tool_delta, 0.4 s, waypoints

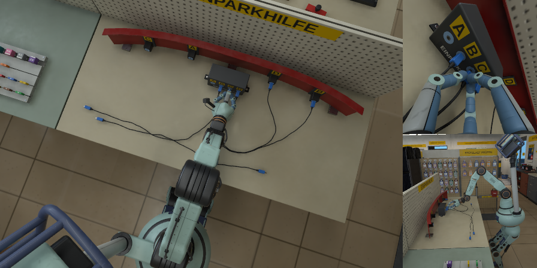R 121 1131 331, 29 45 85, 89 -44 -7, 4, tips 0 -14 145, 2 1 143, -11 8 145. Base. Camera 1193, 0 99 13, 100 0 0

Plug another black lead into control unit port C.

R502501511500500500505t500518490i483491486m523485483 B500500500
